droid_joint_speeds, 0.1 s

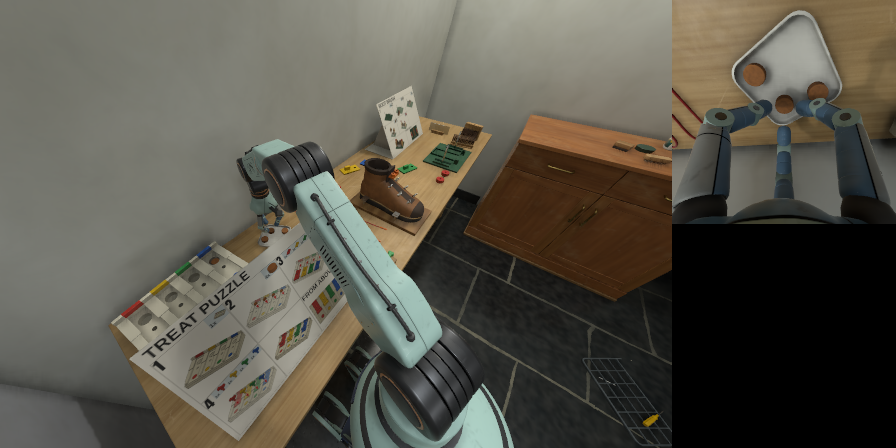R joints 15 47 64 4 59 -73, 596 -166 46, 1 0 -100, 56 83 1, 32, tips 0 -24 147, 21 12 146, -20 12 147. Torso joints 217. Base. Camera 25 147 667, 43 -55 -72, -79 -62 0

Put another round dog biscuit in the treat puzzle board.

[0.00, 0.08, 0.02, 0.00, -0.09, -0.01, 0.77, 0.000, 0.000, 0.000, 0.000, 0.000, 0.000, 0.000, 0.000, 0.000, 0.000, 0.000, 0.000, 0.00]
